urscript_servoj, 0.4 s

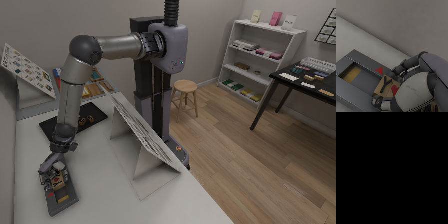R joints 129 63 -48 87 -35 31 70, 248 -654 834, 47 0 -88, 0 -100 0, 22, tips 14 15 104, 13 63 105, 6 38 53, -9 35 47. Torso joints 819. Base. Camera 705 -529 1416, -60 49 -63, 61 79 4
servoj([2.2592, 1.1074, -0.8330, 1.5143, -0.6137, 0.5458, 1.2284])
rq_move(184)
set_thumb([0.014, 0.015, 0.104])
set_index([0.013, 0.063, 0.105])
set_middle([0.006, 0.038, 0.053])
set_ring([-0.009, 0.035, 0.047])
set_torso([0.819])
set_base([0.000, 0.000, 0.0000])

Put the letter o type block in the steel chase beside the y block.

servoj([2.3547, 1.0123, -0.9676, 1.6046, -0.6448, 0.5525, 1.3183])
rq_move(161)
set_thumb([0.013, 0.010, 0.104])
set_index([0.013, 0.068, 0.105])
set_middle([0.006, 0.038, 0.058])
set_ring([-0.009, 0.034, 0.053])
